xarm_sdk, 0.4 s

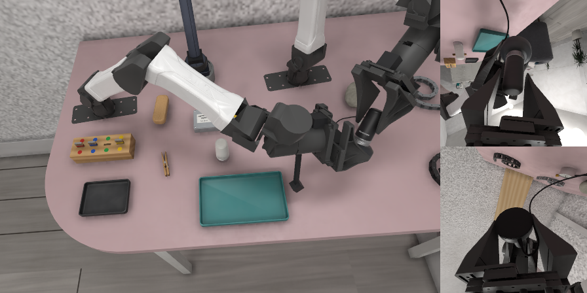R 400 304 135, -4 99 -15, -87 -11 -49, 64. L 369 333 187, 50 -66 -57, 87 38 33, 46. Camera 668 12 710, -50 2 -87, 15 99 -7
right.set_servo_cartesian([400.5, 304.2, 134.8, -107.5, 59.3, -13.1])
right.set_gripper_position(728)
left.set_servo_cartesian([369.3, 332.7, 187.0, 149.9, 49.1, 89.8])
left.set_gripper_position(527)

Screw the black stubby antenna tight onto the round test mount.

right.set_servo_cartesian([400.2, 304.1, 134.6, -107.7, 59.7, -13.4])
right.set_gripper_position(672)
left.set_servo_cartesian([371.4, 336.1, 185.7, 175.4, 56.8, 131.2])
left.set_gripper_position(619)
